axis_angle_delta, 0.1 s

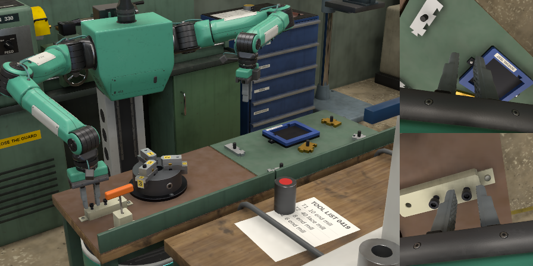R 720 -387 49, 0 0 -100, 0 -100 0, 26. L 501 292 183, -1 0 -100, -59 81 0, 20. Camera 2175 -732 937, -82 40 -42, 45 89 -3

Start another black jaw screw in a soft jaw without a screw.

right position: 0.0 0.0 -0.1; gripper: 0.9
left position: 0.0 0.0 0.0
